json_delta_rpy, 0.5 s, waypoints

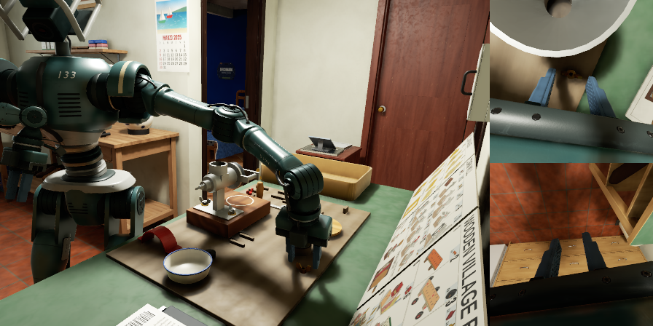R 259 -27 126, 34 -12 -93, 33 94 0, 33. L 348 705 47, -24 10 -97, 39 92 0, 47. Base. Camera 1009 601 450, -96 -5 -27, -6 100 3

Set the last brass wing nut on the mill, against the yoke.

{"right": {"position": {"x": -0.1, "y": -0.1, "z": 0.0}, "rotation": {"roll": 0.0, "pitch": -0.9, "yaw": -0.1}, "grip": 0.31}, "left": {"position": {"x": -3.5, "y": 1.3, "z": -16.0}, "rotation": {"roll": 0.0, "pitch": -0.1, "yaw": 0.0}}, "base": {"forward": 0.0, "left": -0.1, "turn_left": 0.0}}
